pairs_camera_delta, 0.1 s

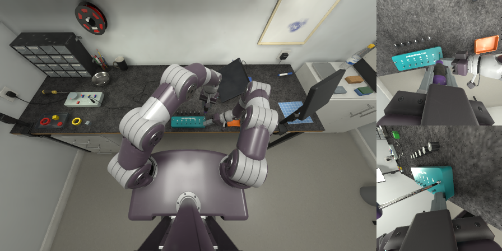R 122 -13 906, -81 26 52, 58 34 74, 0. L 115 -119 780, 0 44 90, 93 34 -17, 29. Base. Head 0 64. Camera 855, 0 -44 -90

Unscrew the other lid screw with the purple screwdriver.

R: position x=-1 y=+4 z=+7 rotation rx=-0.1 ry=+1.2 rz=-0.5 | L: position x=+1 y=-1 z=+0 rotation rx=+0.5 ry=+12.0 rz=+24.7 grip=-29 | base forward=+0 left=+0 turn_left=+0.0
